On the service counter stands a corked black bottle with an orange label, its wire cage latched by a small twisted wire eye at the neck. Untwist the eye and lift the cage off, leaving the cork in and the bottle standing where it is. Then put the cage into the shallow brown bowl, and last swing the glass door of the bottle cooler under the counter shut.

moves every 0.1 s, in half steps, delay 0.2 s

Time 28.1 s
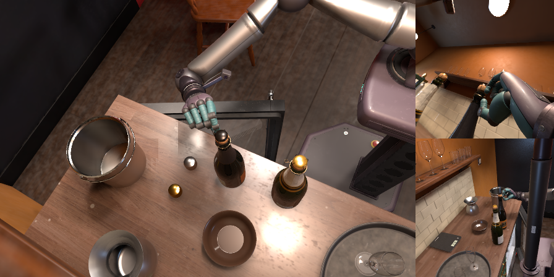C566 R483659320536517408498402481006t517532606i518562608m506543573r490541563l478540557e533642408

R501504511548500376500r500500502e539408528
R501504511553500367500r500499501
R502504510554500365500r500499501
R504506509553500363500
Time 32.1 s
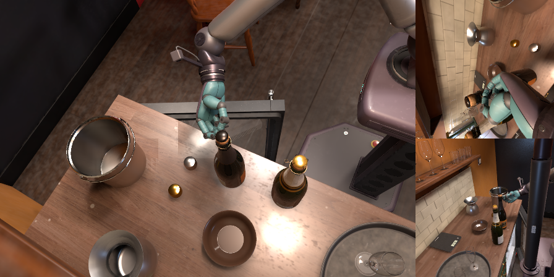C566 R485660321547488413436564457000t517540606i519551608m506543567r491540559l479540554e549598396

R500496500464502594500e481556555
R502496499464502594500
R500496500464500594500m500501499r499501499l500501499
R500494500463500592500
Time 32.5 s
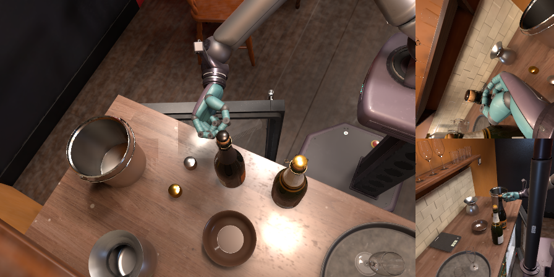C566 R484660321551497414415518450000t517540606i519551608m507543564r491541557l479541552e547606405

R501494502463500592500
R503494501463500592500m500501499r500501499
R503494501464502594500
R503494501464502594500
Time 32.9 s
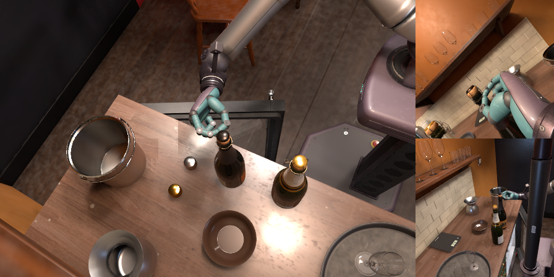C566 R484660320550506414419467451000t517539606i519551608m507544563r490542557l478541551e543618411

R503494501463502592500
R503496501463500592500
R503496501463500592500
R503496501463500592500e467568471
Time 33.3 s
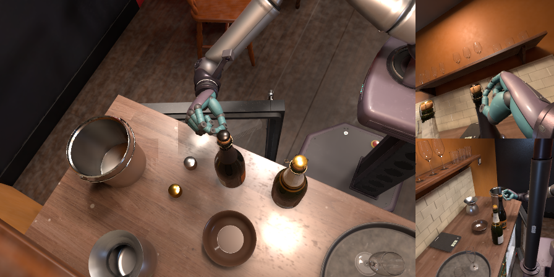C566 R483659320545513412446425461000t517539606i519551608m507545562r490542556l478541551e539631413

R504496500464500589500
R505498502470500578500
R507498501477500564500
R507500501484500541500
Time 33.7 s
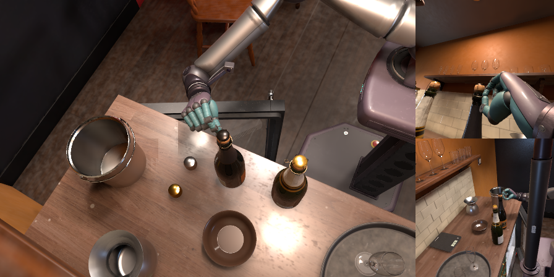C566 R483659320538517409488403477000t517540606i519551608m507545562r490542556l478541551e534640409

hold
R504502500
hold
R504502500503500501500
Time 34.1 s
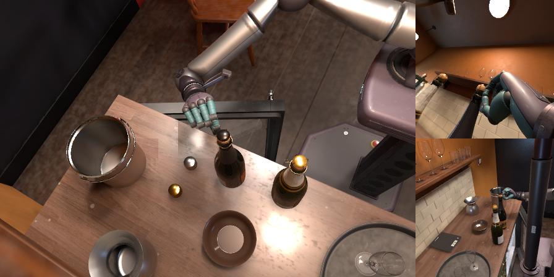C566 R483659320534516408506401485000t517540606i519551608m507545562r490542556l478541551e533643407

hold
hold
hold
Rt504513492i504485488
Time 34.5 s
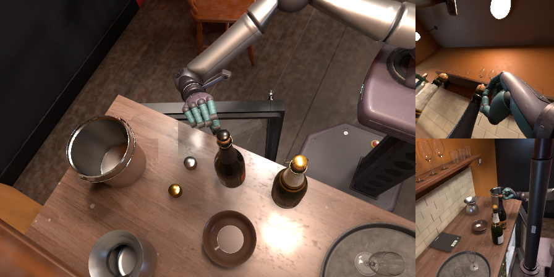C566 R483659320534517408506401484000t517540606i519551608m507545562r490542556l478541551e533643407

Rt501505498i501494497
Rt500499500i500501500
Rt500496500i500503500
Rt500494501i499505499
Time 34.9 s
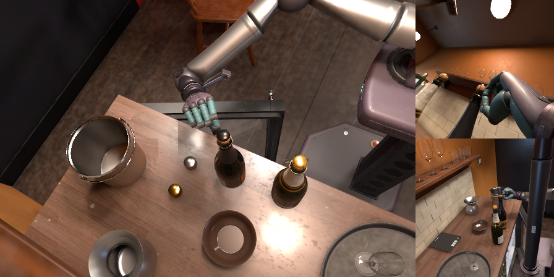C566 R483659321534517408506401484000t516540606i519552608m507545562r490542556l478541551e533643407

Rt501490500i499511499m500499505r500500503l500500503
Rt501494501m500498507r500499504l500499503
Rt501498500i500505500m500499509r500498507l501498506
R503498501501500497500
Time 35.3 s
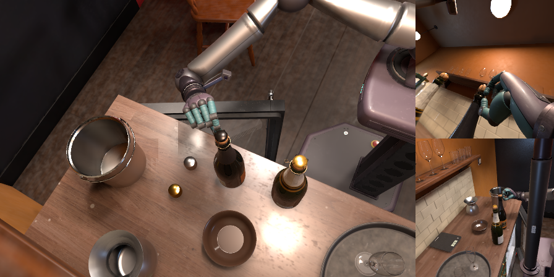C566 R483659320534517408506402484007t517531606i518562608m507544566r490542559l478541553e533643407

R502500504508500479500i500499500m500500505r500500503l500500503
R499500507517500455500r500500502l500500502
R498502510530500422500r500500502l500500502
R496502511542500395500
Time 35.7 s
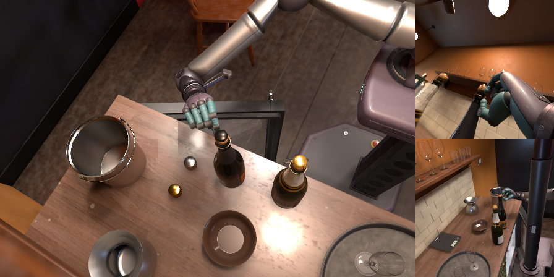C566 R483659321536517408498402481006t518532606i518562608m507543573r490541564l478540558e533642408

R499504512548500376500r500500502
R501504511551500368500e543394517
R502506510554500365500
R503504507553500363500
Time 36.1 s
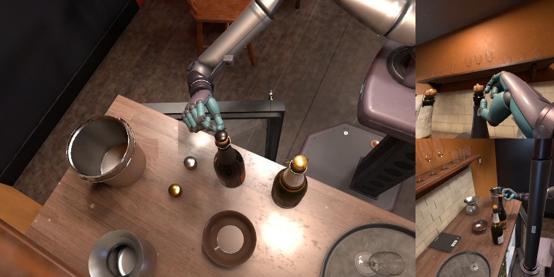C566 R483660322546513412445426461006t518532606i518562608m507543574r490541566l479539559e539631413

R505504506555502362500
R507502506553502363500
R508502503554502365500
R508500503554502365500
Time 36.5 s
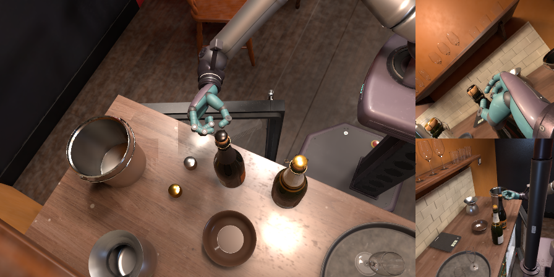C566 R483660323552501414415493448006t518532606i518562608m507543574r490541566l479539559e545612409

R509498500556502364500
R510496498555500362500
R511494495555500362500
R510496493554500365500
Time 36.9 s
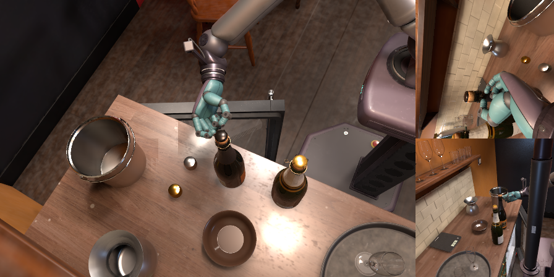C566 R484660323547488413436564457006t518532606i518562608m507543574r490541566l479539559e549599397

R510496493548500381500
R510496493541500404500
R508496494526500437500
R505498497515500466500
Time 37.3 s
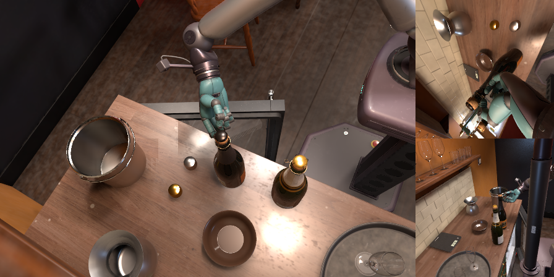C566 R485659322537482409491597478006t518532606i518562608m507543574r490541566l479539559e547597386

hold
hold
R504498500
hold
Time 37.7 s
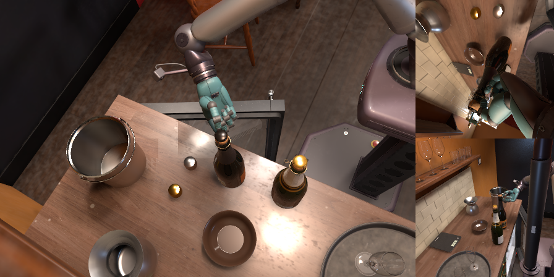C566 R485659321535483408506599484006t518532606i518562608m507543574r490541566l479539559e546598384

Rt500505500i500495500
hold
hold
Ri501495500
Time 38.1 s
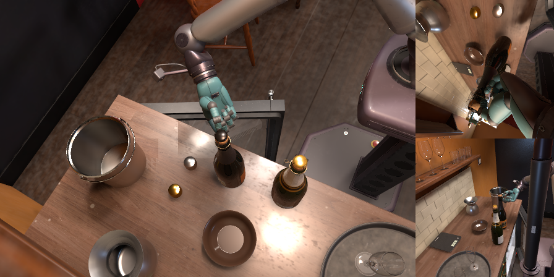C566 R485659321535483408506599484001t518535606i518559608m507543574r490541566l479539559e546598384

Rt500496500i501495500
Ri501495500
Rt500498500i500499500
Rt501506498i501496497m500500499r500500499l500500499
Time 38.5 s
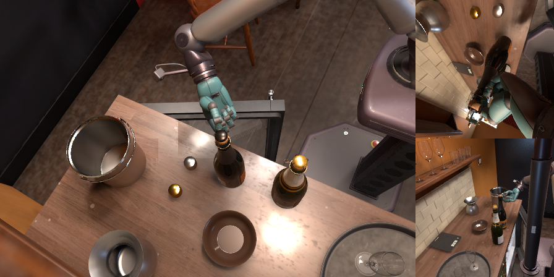C566 R485659321535483408506599484000t517535606i519554608m507543574r490541566l479539559e546598384

Rt500504500i500498500m500500501r500499500l500499500
Rt500504500
R503498501499500503500t500502499i500498499
R503500501495500513500t501508495i501493495m500500497r500500497l501501498
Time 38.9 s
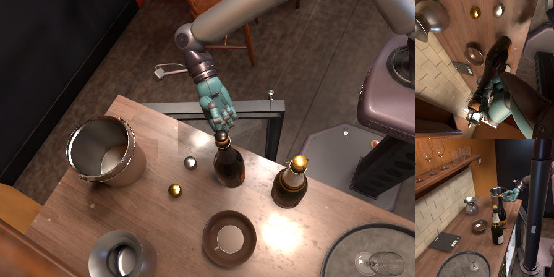C566 R485659321535483408506599484000t518537606i519551608m507543574r490540566l478539559e546598384

R503500501487500528500
R502500499480500551500t501509496i501492496r500500497l501501497e514488516
R500500500471500571500i502492495m500500497r500500497l501500498
R499500498468500583500i501491494m500500497r500500497l500500498
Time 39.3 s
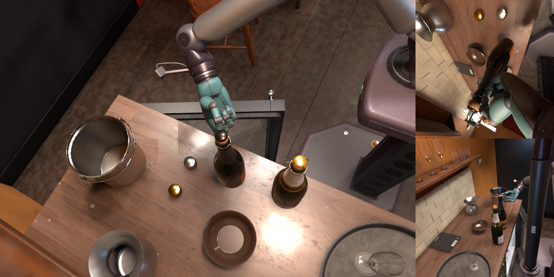C566 R485659321537483409495598479000t517538605i520551607m507543571r490540563l479540557e547597386

R500498500464502589500t502509496i501489493m500500497r500500497l500500498
R500498500465502591500i502489493m500500497r500500497l500500498
R500498500463502592500t503510495m500500497l500501498
R502496499466500593500i503488492m500500497r500501497l500501498
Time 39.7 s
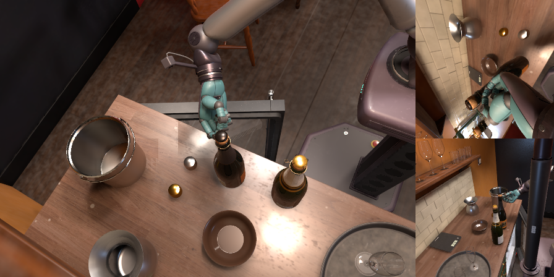C566 R485660321544485411454581464000t516539605i519551608m507543568r490540560l479540554e549596392

R501496497464500594500t503512493i503486490m500500497l500501498
R502496499464500594500t503513492i503485489l500501498
R500496500464502594500t504515491i504484487m500501498r499501499e481558555
R500494500464502594500t504516490i504483486l500501499
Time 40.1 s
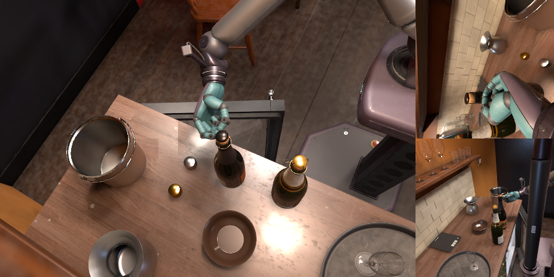C566 R484660321550492414423542452000t516539605i519551608m507543564r491541557l478541552e549602401

R500494500464502594500m500501499r499501499
R500494500464500594500t505517489i505482485m500501499r500502499
R501494502463500592500t505518489
R501494502463500592500
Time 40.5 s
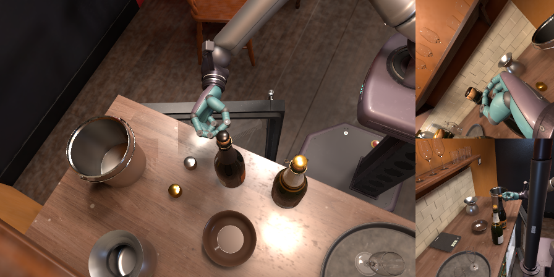C566 R484660321551501414414492449000t516539605i519551608m507544563r490542556l478542551e545612409

R503494501463502592500
R503494501464502594500
R503494501463502592500
R503494501463500592500
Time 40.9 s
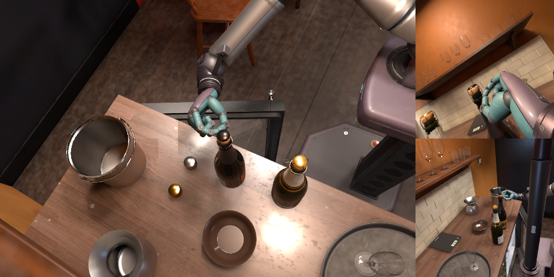C566 R483660320548510413430444455000t516539606i519551608m507545563r490543556l478542551e541625413

R503494501463500592500e467574480
R504496500463500592500
R504496500465500591500
R505498502470500578500
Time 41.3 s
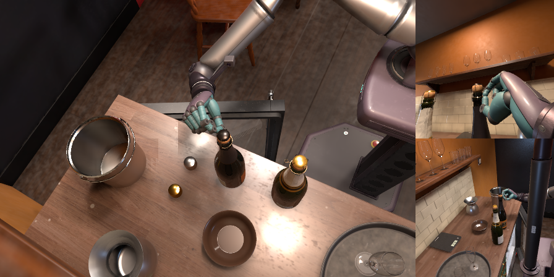C566 R483659320542516410467411469000t516540606i519551608m507545563r490543556l478542551e536636411

R505498502477500564500
R504500500484500541500
hold
R504502500
